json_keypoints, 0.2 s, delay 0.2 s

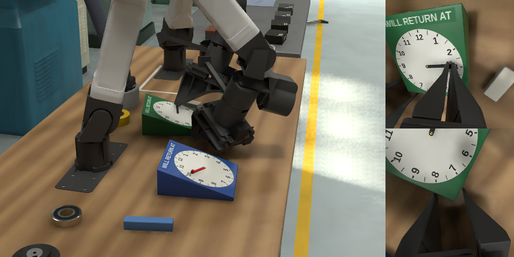R 227 -129 14, -37 32 -87, 66 75 -1, 36. L 158 -43 42, -31 -34 -89, 3 93 -37, 5. Camera 439 -1163 489, -20 89 -41, 97 22 1
{"right": {"points": [272.3, -167.7, 118.4, 209.0, -150.1, 14.2, 245.6, -108.3, 13.8]}, "left": {"points": [195.6, -2.6, 148.9, 158.5, -31.9, 37.9, 157.9, -54.8, 46.9]}}

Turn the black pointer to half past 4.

{"right": {"points": [272.3, -167.8, 118.4, 209.0, -150.1, 14.3, 245.5, -108.5, 13.8]}, "left": {"points": [217.0, 5.9, 138.5, 183.7, -33.5, 29.5, 173.4, -50.7, 41.4]}}
